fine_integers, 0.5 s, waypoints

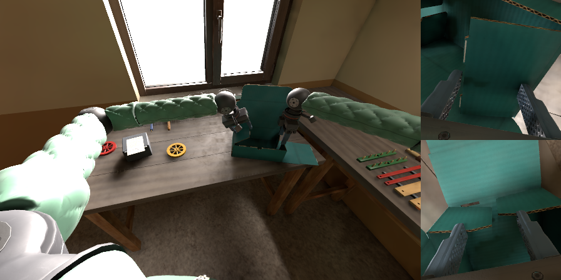R 798 -146 91, 1 0 -100, -99 -15 -1, 60. L 761 51 129, 40 -39 -83, -12 87 -47, 67. Base. Head 17 42. Camera 140 25 603, 71 22 -67, 29 -96 0
79801,-14592,9117,-23752,20451,-64,5992,76060,5131,12857,-3036,26759,-6380,6724,0,0,0,2977,7334

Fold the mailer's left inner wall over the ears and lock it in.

79626,-14662,7714,-23799,20521,53,6295,76284,3845,12308,-3043,26785,-6336,3563,-3,4,-1,2961,7332
